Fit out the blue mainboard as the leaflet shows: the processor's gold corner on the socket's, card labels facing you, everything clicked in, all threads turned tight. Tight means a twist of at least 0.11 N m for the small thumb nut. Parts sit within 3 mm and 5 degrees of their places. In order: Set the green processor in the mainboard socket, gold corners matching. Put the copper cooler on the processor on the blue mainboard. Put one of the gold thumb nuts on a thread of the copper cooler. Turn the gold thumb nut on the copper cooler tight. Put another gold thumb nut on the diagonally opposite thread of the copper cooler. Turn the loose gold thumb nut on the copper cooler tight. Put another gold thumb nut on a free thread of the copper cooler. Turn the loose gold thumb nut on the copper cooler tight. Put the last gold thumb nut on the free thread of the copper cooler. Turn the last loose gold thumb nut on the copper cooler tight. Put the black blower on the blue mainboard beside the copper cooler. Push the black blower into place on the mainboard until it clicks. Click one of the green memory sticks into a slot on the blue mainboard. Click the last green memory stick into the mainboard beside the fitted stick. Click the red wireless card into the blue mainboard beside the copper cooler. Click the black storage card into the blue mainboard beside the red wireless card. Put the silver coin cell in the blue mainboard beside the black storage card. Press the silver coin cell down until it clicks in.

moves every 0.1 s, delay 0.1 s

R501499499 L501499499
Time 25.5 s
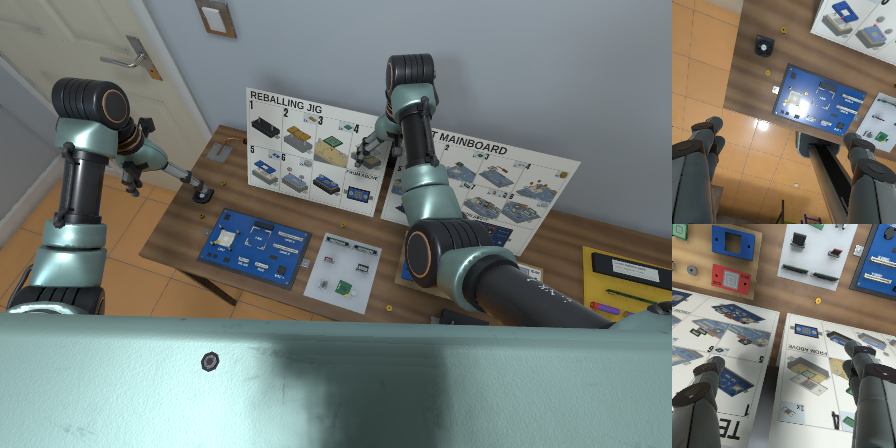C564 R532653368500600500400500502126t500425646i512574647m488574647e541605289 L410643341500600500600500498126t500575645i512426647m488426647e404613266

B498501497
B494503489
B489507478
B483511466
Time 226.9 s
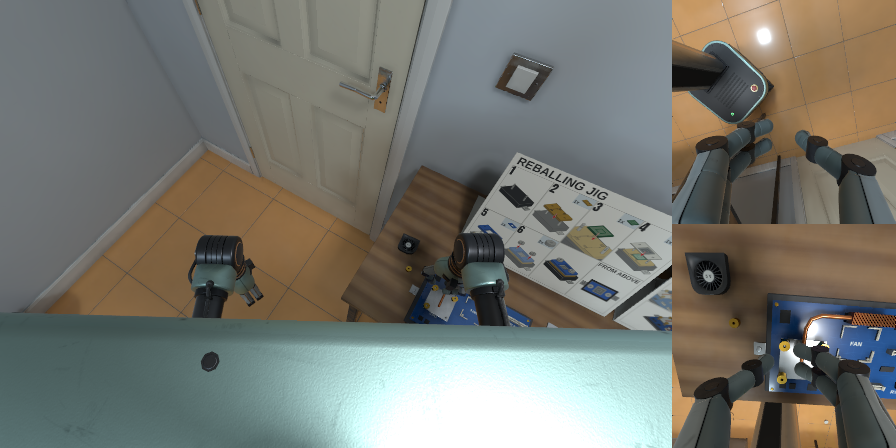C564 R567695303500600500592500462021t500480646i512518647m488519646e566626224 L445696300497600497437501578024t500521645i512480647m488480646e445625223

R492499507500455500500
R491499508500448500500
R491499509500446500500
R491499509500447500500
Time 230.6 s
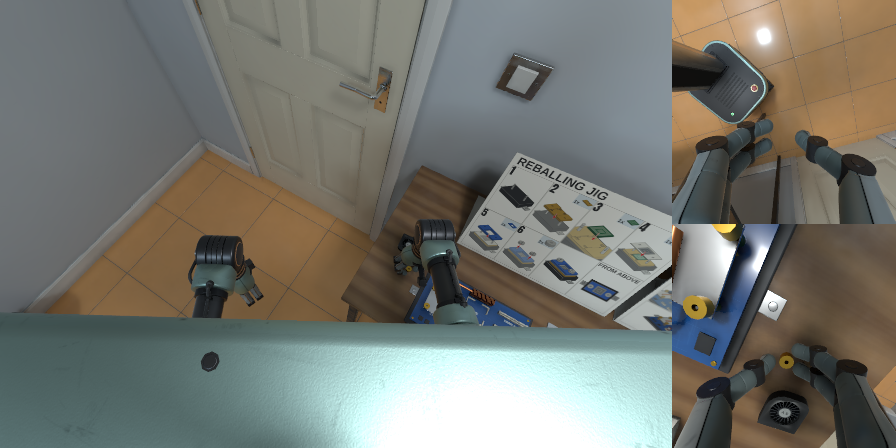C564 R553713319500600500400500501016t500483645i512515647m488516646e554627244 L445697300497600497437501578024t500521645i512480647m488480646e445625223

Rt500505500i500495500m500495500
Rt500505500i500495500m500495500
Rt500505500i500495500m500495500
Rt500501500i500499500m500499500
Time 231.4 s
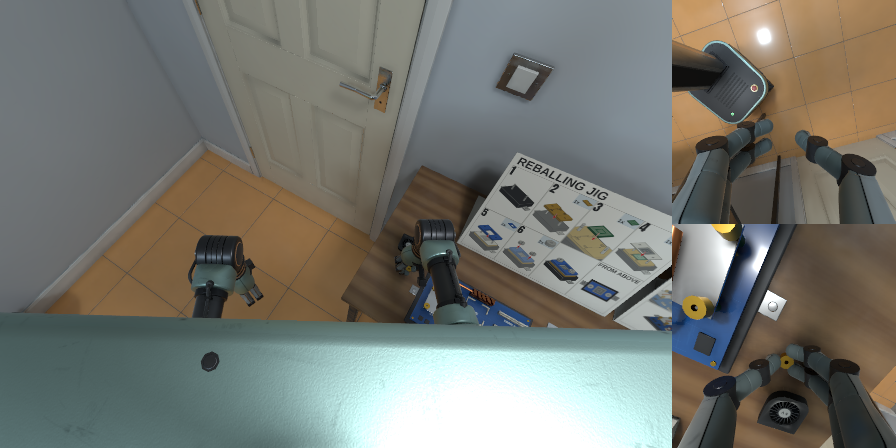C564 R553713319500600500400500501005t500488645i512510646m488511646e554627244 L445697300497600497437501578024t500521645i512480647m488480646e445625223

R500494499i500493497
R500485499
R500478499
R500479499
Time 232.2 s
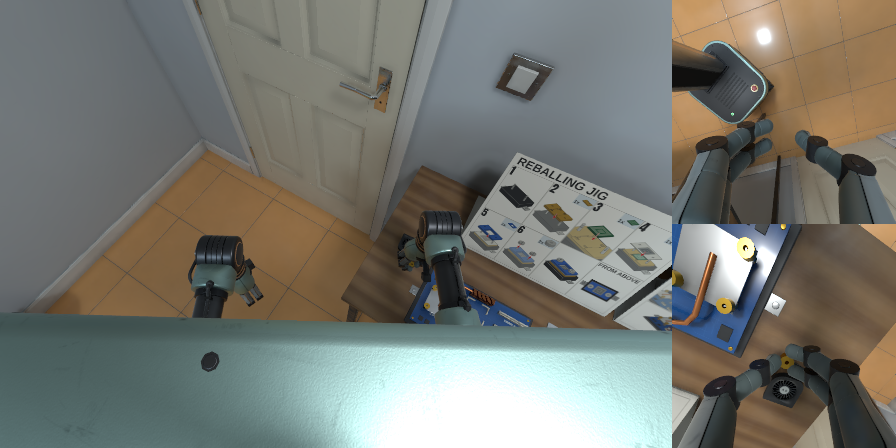C564 R553703319500600500400500501004t500489645i512510646m488511646e553627241 L445696300497600497437501578024t500521645i512480647m488480646e445625223

hold
hold
R502495495500495500500
R505490490500489500500
R510486481500478500500
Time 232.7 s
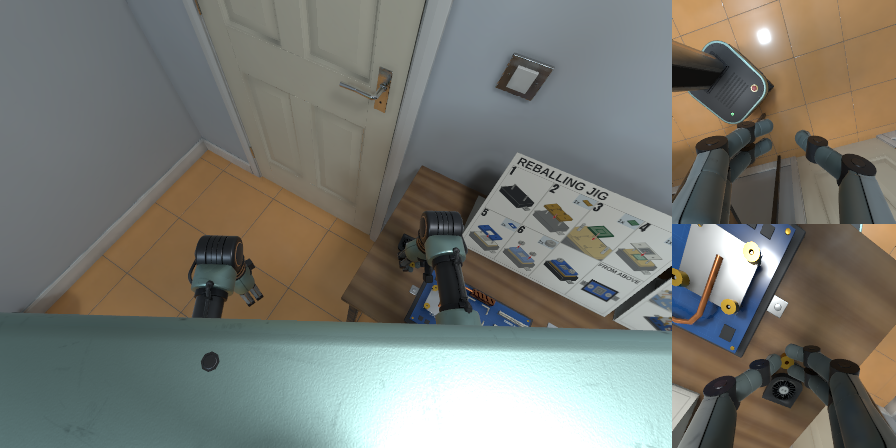C564 R554702317500600500400500495004t500489645i512510646m488511646e553627240 L445696300497600497437501578024t500521645i512480647m488480646e445625223

R516484472500467500500
R522486461500458500500
R525490455500453500500
R525498454500453500500
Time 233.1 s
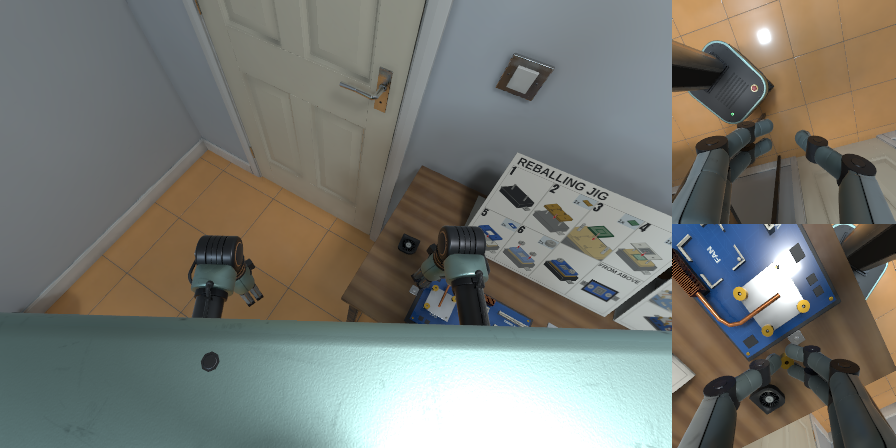C564 R562696304500600500415500447004t500489645i512510646m488511646e558626228 L445697300498600497437501578024t500521645i512480647m488480646e445625223

R523504457500455500500
R519508466500462500500
R514510474500470500500
R509509484500480500500
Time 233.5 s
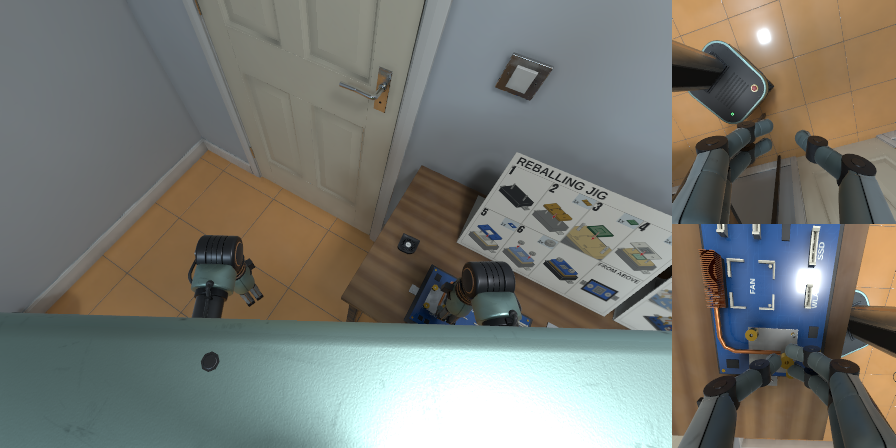C564 R571698288500600500462500408004t500489645i512510646m488511646e570622212 L445696300497600497437501578024t500521645i512480647m488480646e445625224

R504506491500489500500
R502503496
R500501498500499500500
hold
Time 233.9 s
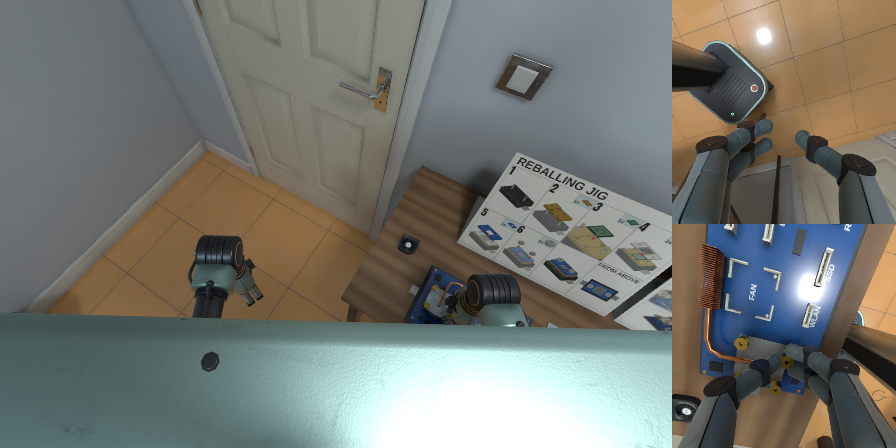C564 R573700285500600500476500403004t500489645i512510646m488511646e574620208 L445696300497600497437501578024t500521645i512480647m488480646e445625223

hold
R500499500
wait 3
R500502500
R500504500
R500505500
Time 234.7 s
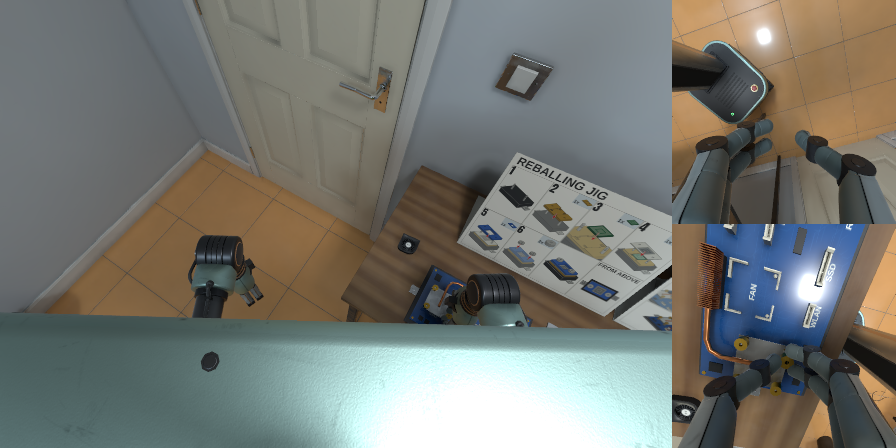C564 R573701285500600500476500403004t500489645i512510646m488511646e573620209 L445696300497600497437501578024t500521645i512480647m488480646e445625223

R500506500
R499506499
R499505499
R500504500t500508497m500492497
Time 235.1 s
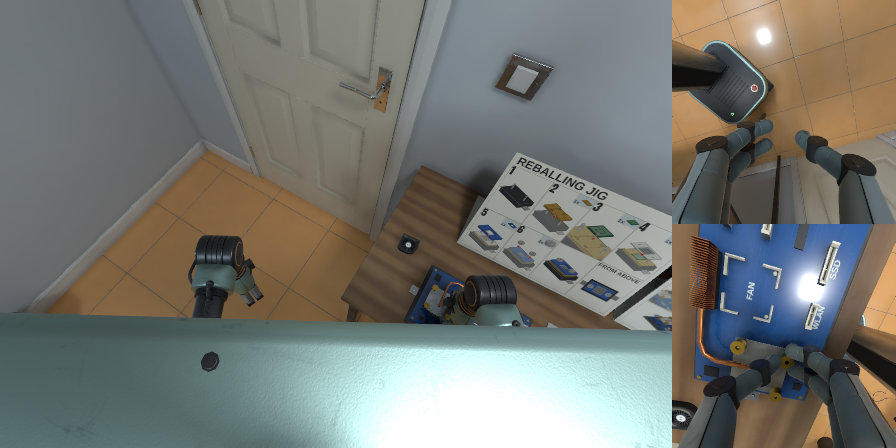C564 R572704285500600500476500403004t500489645i512510646m488511646e573621209 L445696300497600497437501578024t500521645i512480647m488480646e445625223

R500502500
hold
R500500500
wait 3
R500499500500523500500
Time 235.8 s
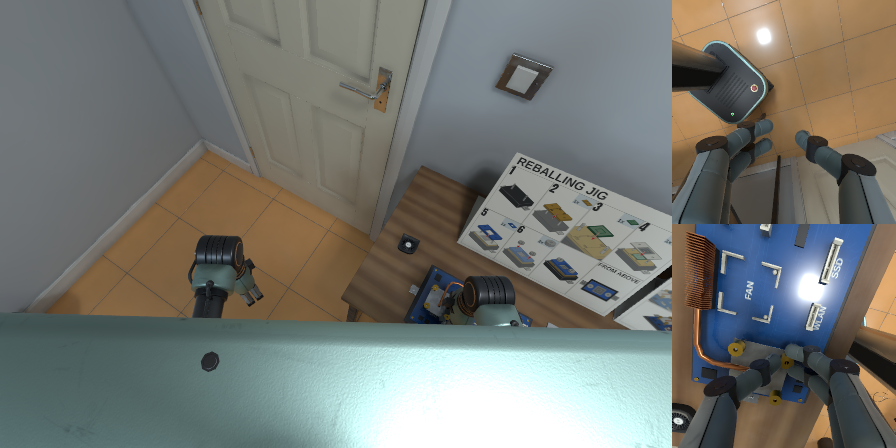C564 R573705285500600500476500403004t500489645i512510646m488510646e573621210 L445696300497600497437501578024t500521645i512480647m488480646e445625224

R500499499500547500500
R500499499500555499500
R500499499500558499500
R500499499500557500500
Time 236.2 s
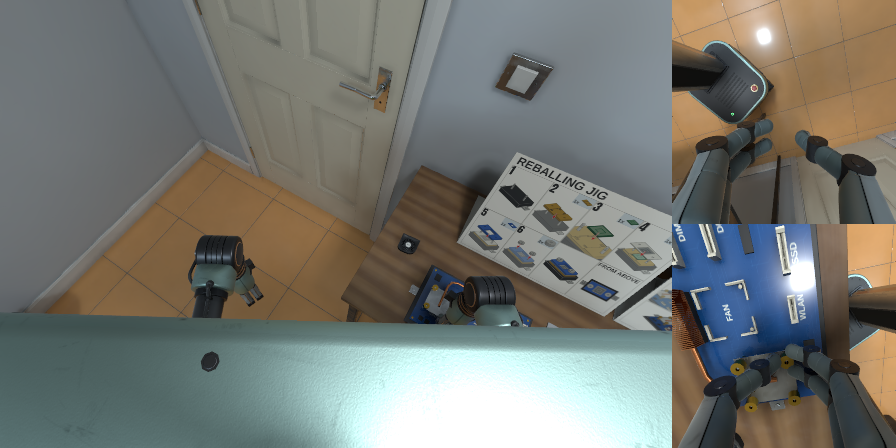C564 R573705285500600500429500430004t500489645i512510646m488510646e572621210 L445696300497600497437501578024t500521645i512480647m488480646e445625223

R500499499501557500500
R500499499501557500500
R499499499500557500500
R499499499500558500500
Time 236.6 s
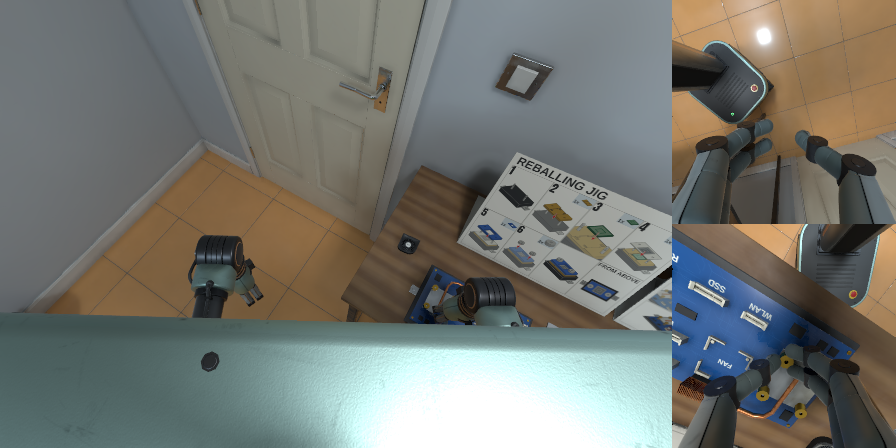C564 R573705284500600500400500506004t500488645i512510646m488510646e573621209 L445696300497600497437501578024t500521645i512480647m488480646e445625224

R499499500500558500500
R499499500500558500500
R499499500500557500500
R499499500500558500500
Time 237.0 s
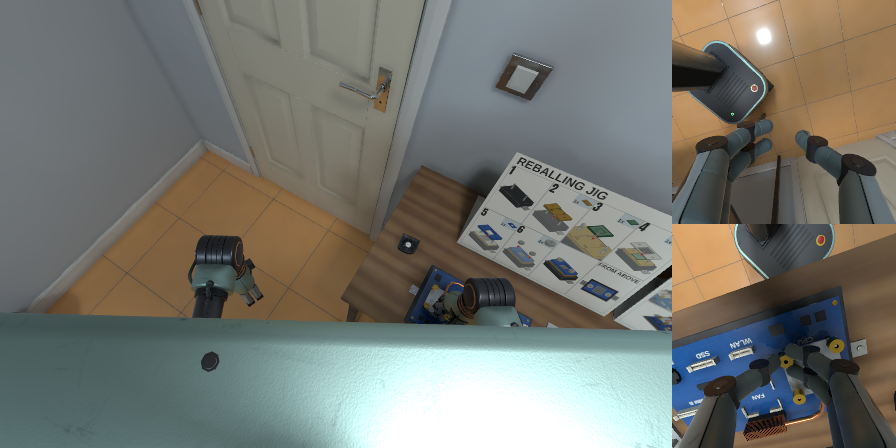C564 R572705284500600500439500579004t500488645i512509646m488510646e572621209 L445696300497600497437501578024t500521645i512480647m488480646e445625224

R499499500500558500500
R499499500500557500500t500509496i500495498m500494497
R499499500500557500500
R499499501501557500500
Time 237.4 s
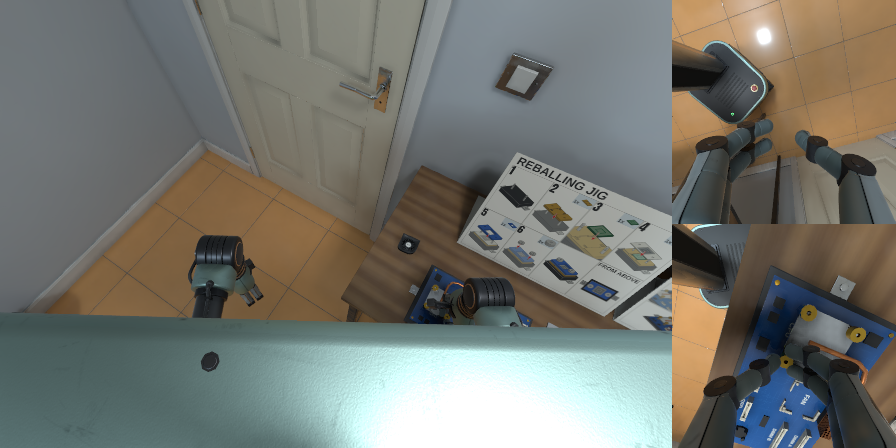C564 R572705284500600499520501598004t500488645i512509646m488510646e572621209 L445696300497600497437501578024t500521645i512480647m488480646e445625223

R499499501501557500500
R499499501500557500500
R499499501500558500500
R500499501500558500500
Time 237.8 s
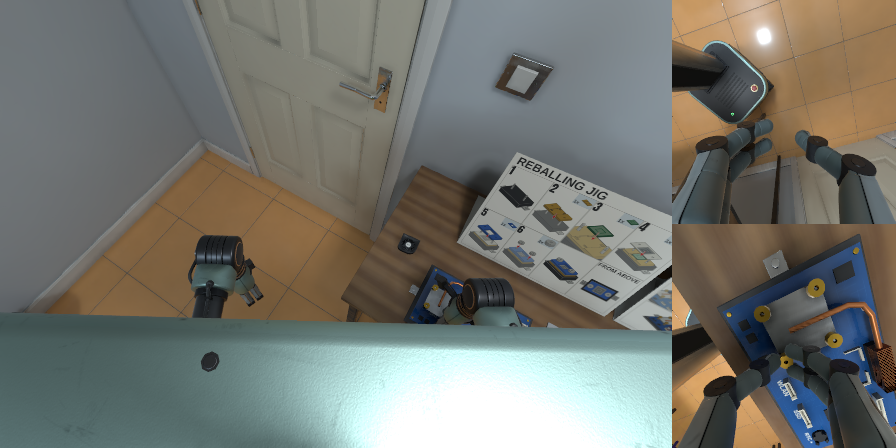C564 R572705284500600500586500551004t500488645i512509646m488510646e572621209 L445696300497600497437501578024t500521645i512480647m488480646e445625224

R500499501500558500500
R500499501500558500500
R500499501500558500500
R501499501500558500500
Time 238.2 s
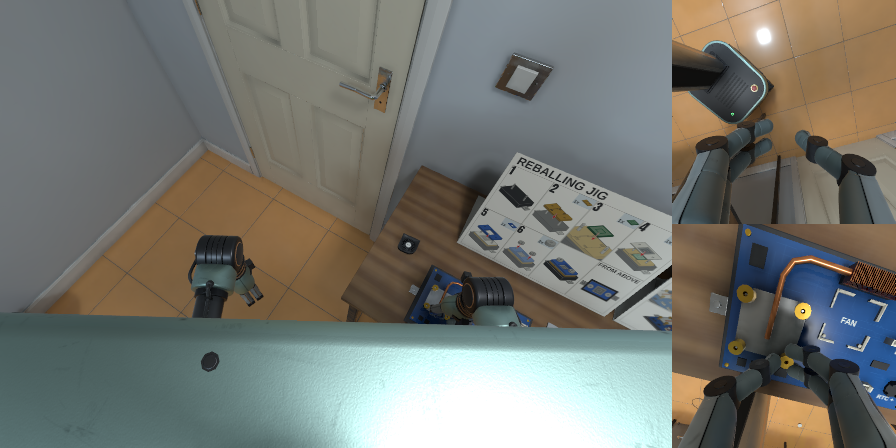C564 R572705285500600500595500469004t500488645i512509646m488510646e572621209 L445696300497600497437501578024t500521645i512480647m488480646e445625223

R501499500500558500500
R501499500500556500500t500508497m500494498
R500499500500540500500t500503499i500498499m500497499
R500499500500518500500t500499500i500501500m500501500
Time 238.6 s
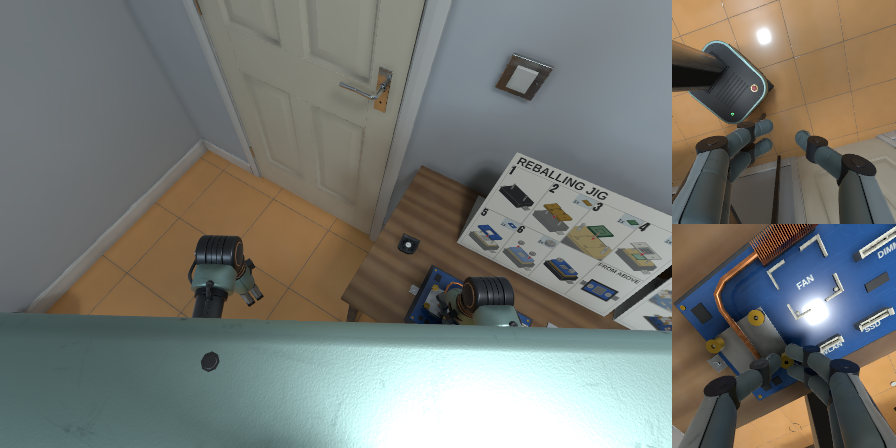C564 R572705285500600500539500408004t500489645i512510646m488510646e572621209 L445696300497600497437501578024t500521645i512480647m488480646e445625223

Rt500498500i500502500m500502500
Rt500497500i500503500m500503500
Rt500497500i500503500
Rm500502500
hold
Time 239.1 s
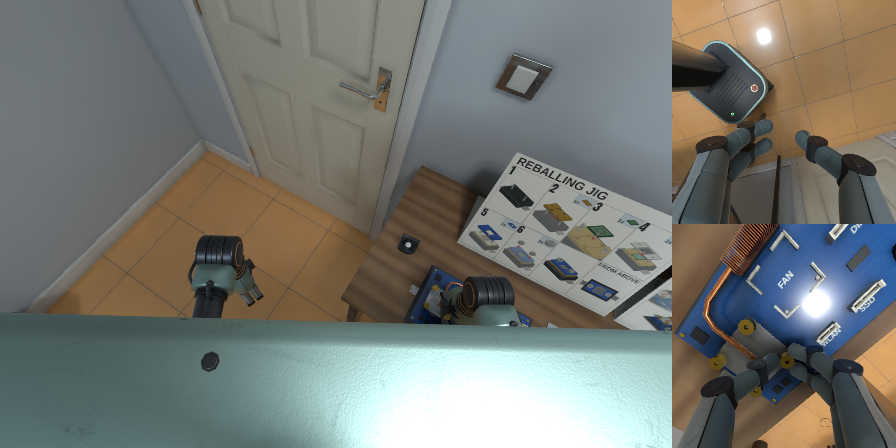C564 R572705285500600500524500403012t500485645i512513646m488514646e572621210 L445696300497600497437501578024t500521645i512480647m488480646e445625223

Ri500501500
R499499499500483500500t500499500i500501500
R499497499500460500500i500502500m500501500
R499497498500447500500t500499500
R499498498500443500500
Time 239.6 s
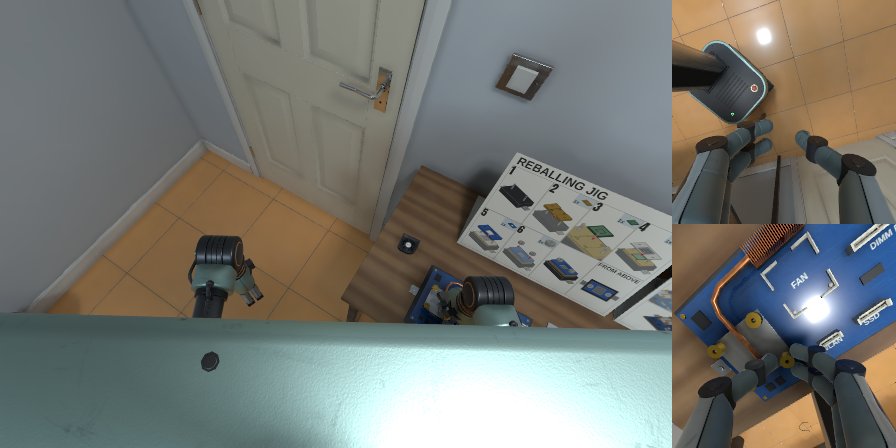C564 R572704285500600500550500413014t500484645i512515646m488515646e572621209 L445696300497600497437501578024t500521645i512480647m488480646e445625223

R499499498500442500500
R499500499500442500500
R500500498500443500500
R500499498500442500500
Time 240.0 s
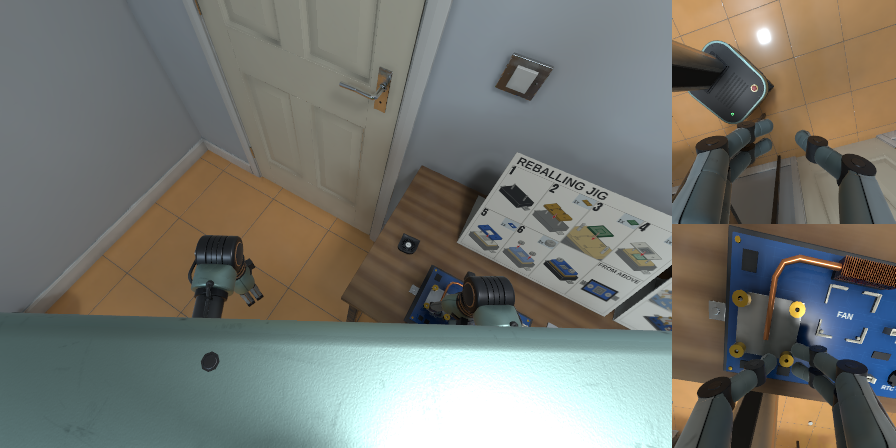C564 R571704285500600500598500480015t500483645i512516646m488516646e572621209 L445696300497600497437501578024t500521645i512480647m488480646e445625223

R500499498500442500500
R500499499500443500500
R501500499500443500500
R501500499501443500500
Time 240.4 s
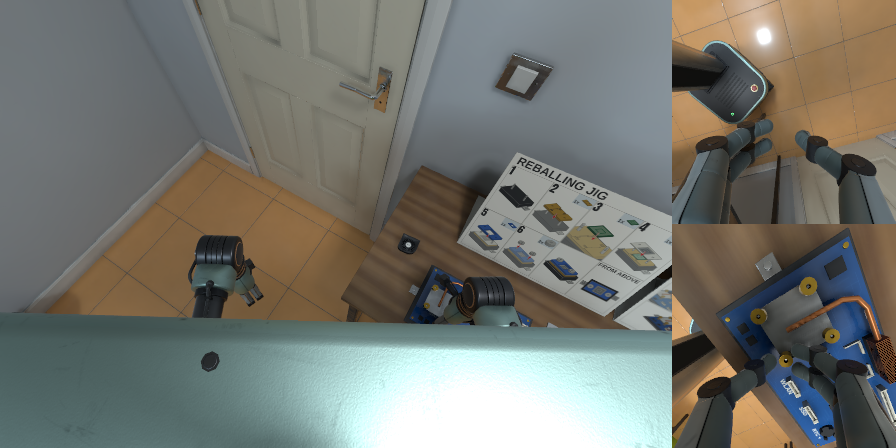C564 R572704284500600500579500561015t500483645i512516646m488516646e572621209 L445696300497600497437501578024t500521645i512480647m488480646e445625223

R501499499500443500500
R501499499500443500500
R501499500500442500500
R501499499500442500500
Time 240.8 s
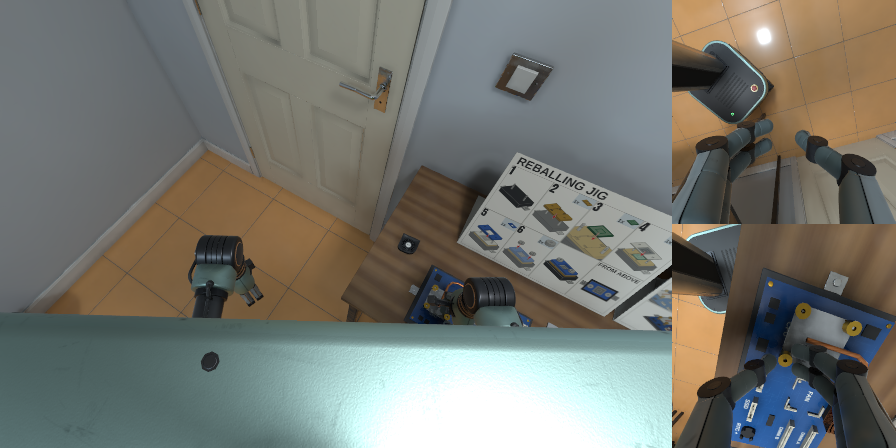C564 R572704284500600500507500600015t500483645i512516646m488516646e572621209 L445696300497600497437501578024t500521645i512480647m488480646e445625223

R501499500500444500500
R501500500500442500500
R500500500500443500500
R500499500500442500500
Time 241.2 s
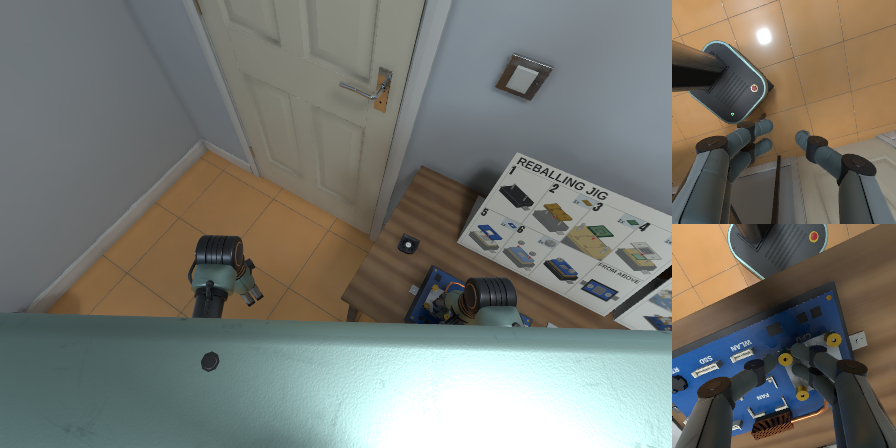C564 R573704284500600500430500571015t500483645i512516646m488516646e573621209 L445696300497600497437501578024t500521645i512480647m488480646e445625223

R500499501500443500500
R500499501500443500500
R500500500500443500500
R499500500500442500500
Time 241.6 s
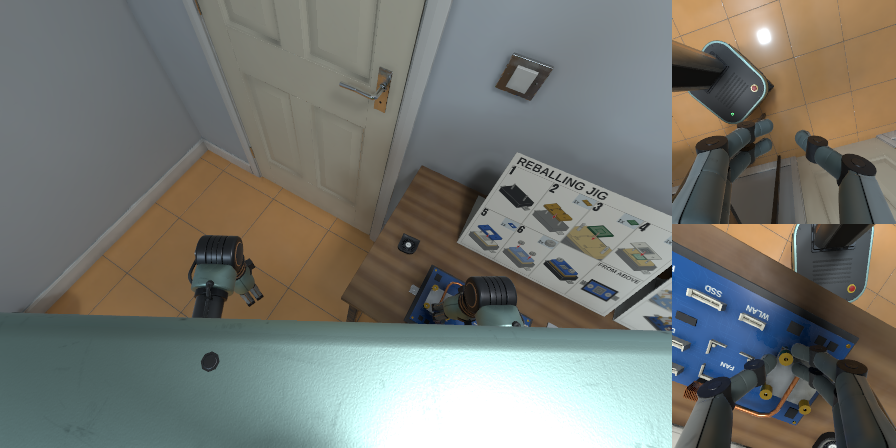C564 R573704284500600500400500493015t500483645i512516646m488516646e573621209 L445696300497600497437501578024t500521645i512480647m488480646e445625223

R499501501500442500500
R499501501500443500500
R499501500500442500500
R499500500501452500500
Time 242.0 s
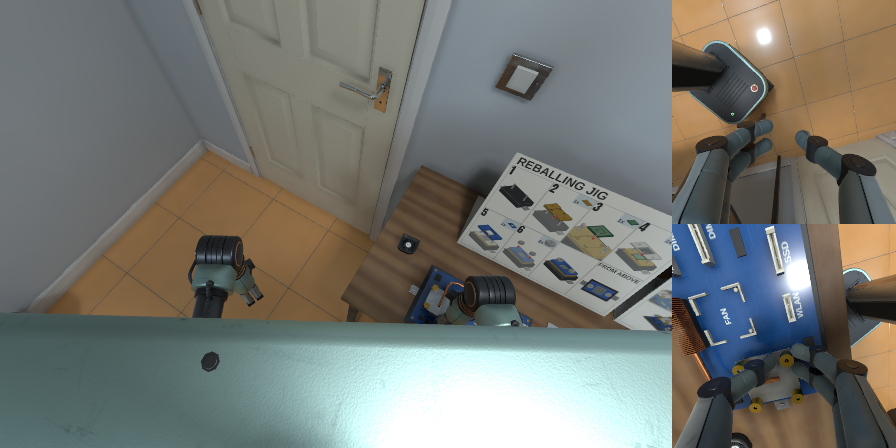C564 R573705285500600500439500421015t500483645i512516646m488516646e573621210 L445696300497600497437501578024t500521645i512480647m488480646e445625223

R499499500501476500500
hold
hold
R500500499500500500500t500503500i500497500m500497500
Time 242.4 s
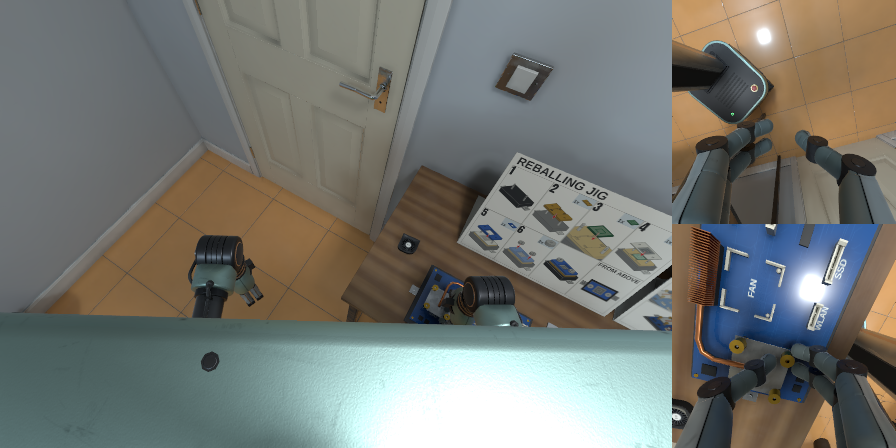C564 R572705285500600500479500402015t500483645i512516646m488516646e572621210 L445696300497600497437501578024t500521645i512480647m488480646e445625223

Rt500505500i500495500m500496500
Rm500496500
Rt500505500i500495500m500496500
Rt500499500i500501500m500495500
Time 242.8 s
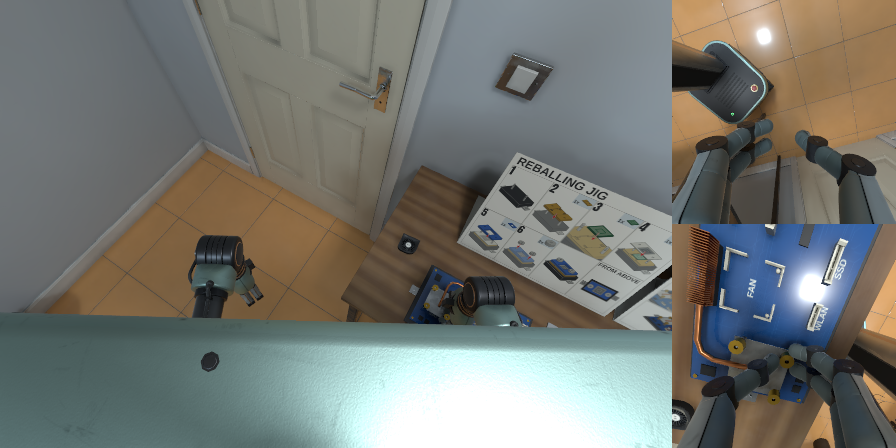C564 R572705285500600500479500402009t500487645i512513647m488513646e572621210 L445696300497600497437501578024t500521645i512480647m488480646e445625223

Rt500499500i500501500m500495500
Rm500494500
Rm500494500
Rt500503499i500497499m500497498
Rt500507497i500494498m500495497
Rt500510496i500492497m500492496
Rt500507497i500495498m500494497
R500499500500502500500
